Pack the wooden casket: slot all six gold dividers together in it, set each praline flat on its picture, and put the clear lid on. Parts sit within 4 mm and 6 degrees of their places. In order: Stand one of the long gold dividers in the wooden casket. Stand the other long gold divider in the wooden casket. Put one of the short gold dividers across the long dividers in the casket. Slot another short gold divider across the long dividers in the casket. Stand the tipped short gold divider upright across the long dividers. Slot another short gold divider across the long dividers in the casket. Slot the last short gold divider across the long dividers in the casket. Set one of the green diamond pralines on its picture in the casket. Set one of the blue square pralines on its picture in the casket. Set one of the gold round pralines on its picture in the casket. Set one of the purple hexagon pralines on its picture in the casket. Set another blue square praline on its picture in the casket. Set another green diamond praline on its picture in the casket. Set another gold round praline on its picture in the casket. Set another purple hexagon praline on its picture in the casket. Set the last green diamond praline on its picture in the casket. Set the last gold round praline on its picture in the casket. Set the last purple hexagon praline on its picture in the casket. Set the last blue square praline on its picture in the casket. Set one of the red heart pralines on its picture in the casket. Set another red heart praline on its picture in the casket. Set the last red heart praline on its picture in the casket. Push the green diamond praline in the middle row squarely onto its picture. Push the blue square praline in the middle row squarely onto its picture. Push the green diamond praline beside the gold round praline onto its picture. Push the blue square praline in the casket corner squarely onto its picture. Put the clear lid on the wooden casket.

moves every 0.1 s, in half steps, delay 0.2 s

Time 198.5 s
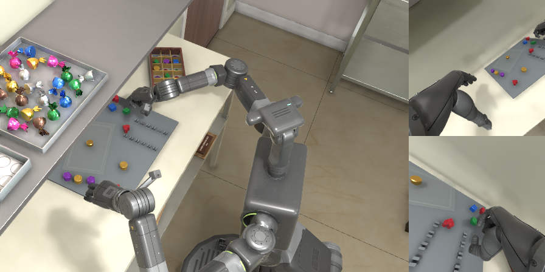C551 R481856556496600503417495556012t518528607i518566608m506544574r490540566l479539559e566817585 L470808430499598518582511444096t515512623i521394624m504394625r487393622l472396602e517812353

R479500359498504496500e406496422
R479500361498504498500e410498414
R482510369498504498500e419504411
R483524385498504498500e434512418
R488532411498502498500e451516430
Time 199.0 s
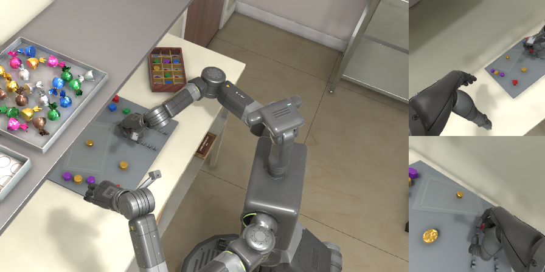C551 R475857521498600501419498559012t518528607i518566608m506544574r490540566l479539559e544817566 L470808430499598518582511444096t515512623i521394624m504394625r487393622l472396602e517812353

R492530440498502498500e469516453
R497518468
R501506488
hold
R502498502
